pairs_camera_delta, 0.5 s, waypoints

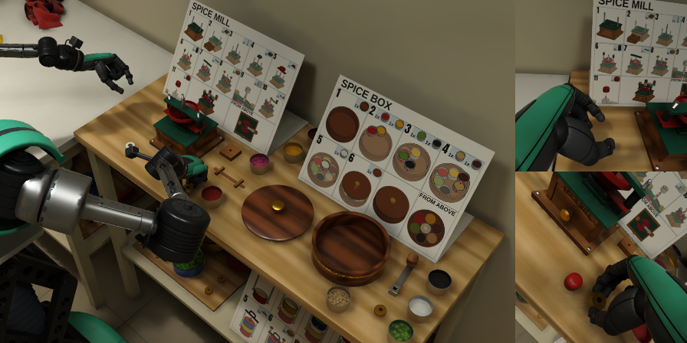R -183 41 1634, 1 69 73, 44 -65 61, 20, tips 15 30 124, 23 64 125, 6 65 125, -10 40 63, -21 40 56. L -373 -243 1755, 60 73 32, -48 65 -59, 15, tips 15 -26 124, 15 -69 125, 7 -43 74, -10 -41 66, -21 -39 59. Base. Camera 1231, 0 -69 -72

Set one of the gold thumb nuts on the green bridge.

R: position x=+0 y=-15 z=-15 grip=-15 thumb thumb_x=+1 thumb_y=+9 thumb_z=-2 index index_x=-1 index_y=-5 index_z=-1 middle middle_x=+0 middle_y=-5 middle_z=-2 ring ring_x=+0 ring_y=+1 ring_z=-5 little little_x=+0 little_y=+1 little_z=-4 | L: position x=+0 y=+0 z=+0 grip=-1 thumb thumb_x=+0 thumb_y=+0 thumb_z=+0 index index_x=+0 index_y=+0 index_z=+0 middle middle_x=+0 middle_y=+0 middle_z=+0 ring ring_x=+0 ring_y=+0 ring_z=+0 little little_x=+0 little_y=+0 little_z=+0 | base forward=+0 left=+0 turn_left=+0.0
